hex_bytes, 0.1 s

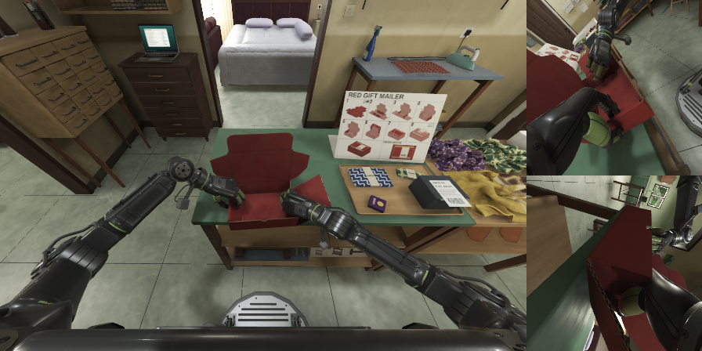R 98 556 385, -5 42 91, -100 -3 -4, 0, tips 15 38 124, 23 51 126, 6 51 125, -10 43 56, -22 42 51. L -114 544 333, 7 100 2, -99 7 -7, 22, tips 16 -29 123, 24 -65 124, 6 -66 124, -10 -41 62, -21 -39 56. Base. Head 0 49. Camera 1401, 0 75 66, 100 0 0

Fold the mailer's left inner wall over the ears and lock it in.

800800800800800800FFF800800800800800800800800800800800800800800800800800800800800800C9B800800800800800800800800800800800800800800800800800800800800
